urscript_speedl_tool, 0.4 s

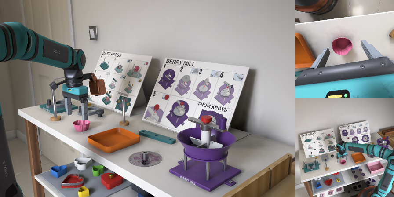R -296 378 1190, -1 100 1, -75 -1 66, 94. Camera 444, -1 26 97, 100 2 0

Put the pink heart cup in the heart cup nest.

speedl(in_tool([-0.006, -0.007, 0.007, 0.00, 0.00, -0.01]), a=5)
rq_move(36)
